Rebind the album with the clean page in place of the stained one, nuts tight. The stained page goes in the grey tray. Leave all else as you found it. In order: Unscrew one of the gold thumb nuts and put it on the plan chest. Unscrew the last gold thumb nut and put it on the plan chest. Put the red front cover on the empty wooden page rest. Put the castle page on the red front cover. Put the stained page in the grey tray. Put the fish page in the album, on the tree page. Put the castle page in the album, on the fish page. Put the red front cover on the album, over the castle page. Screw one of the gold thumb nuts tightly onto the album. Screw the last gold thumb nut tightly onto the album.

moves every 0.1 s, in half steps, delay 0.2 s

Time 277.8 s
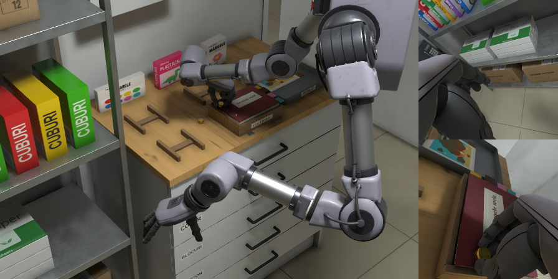C536 R512786702500600500595500530013t514531624i522559625m505558625r488543555l472540551e556717654 L481759516500600500598500478096t515512623i526395624m505394625r484394622l460398603e583720490

Rt503523492i499487495m500489495
Rt501510497i500494498m500495498
Rt500499500i500501500m500501500
R500496498
R500494498500496500500
R500494500500462500500t500499500i500500499m500500499
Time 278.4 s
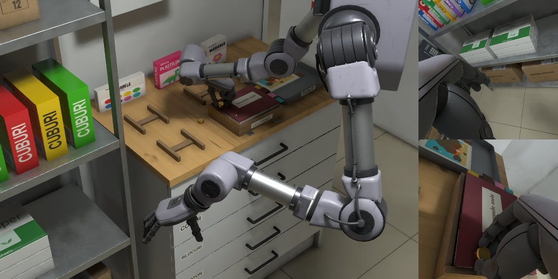C536 R512785701500600500596500530016t514529624i522562626m505560626r488543555l472540551e555717654 L481759516500600500598500478096t515512623i526395624m505394625r484394622l460398603e583720490

R498498500500420502500t500498500i500501500m500502500
R502502498500396502500t500495500i501507500m500508500r500499502l500499502
R502502500500388500500t500495500i501508500m500510500r500499505l500499504
R500500500502388500500t500497500m500507500r500499505l500499504
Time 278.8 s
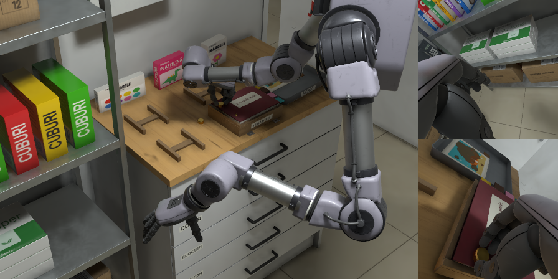C536 R512785701500600499577501564019t514528624i522563626m505562625r488543556l472540551e567723648 L481759516500600500598500478096t515512623i526395624m505394625r484394622l460398603e583720490

R500500500502394502500t501502500i500498500m500499500r500498508l500499507
R502502500500426502500t501506500i500495500m500496500
R500506500500468502500i499495500m500495500l500499503
R496506501t500504500i499494500m500495500
